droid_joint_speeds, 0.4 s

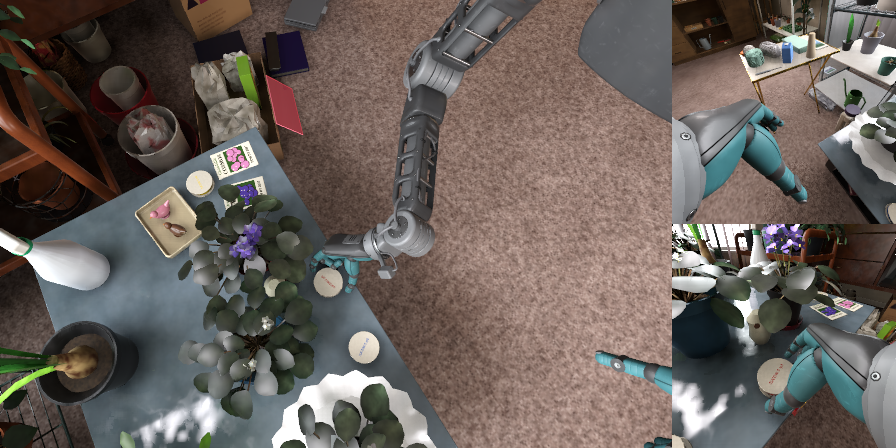R joints 7 22 -32 96 -24 -80 126, 543 -262 24, 52 10 -85, 19 -98 0, 51, tips 15 2 125, 15 91 126, 6 44 74, -10 41 66. L joints 73 50 -72 133 50 -110 141, 468 170 330, 27 -30 -91, -47 -87 14, 96, tips 15 12 123, 21 -106 124, 4 -106 125, -13 -107 122. Torso joints 127. Base. Camera 660 -130 857, -25 -23 -94, -65 76 -2

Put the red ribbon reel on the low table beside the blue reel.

[0.04, -0.04, -0.01, -0.10, -0.02, 0.05, 0.02, 0.45, 0.000, -0.002, 0.000, 0.000, 0.002, 0.000, 0.000, 0.000, 0.000, 0.000, -0.003, 0.000, 0.00, 0.00, 0.00, 0.00, 0.00, 0.00, -0.01, 0.00, 0.000, 0.000, 0.000, 0.000, 0.000, 0.000, 0.000, 0.000, 0.000, 0.000, 0.000, 0.000, 0.000, 0.000, 0.000, 0.000]
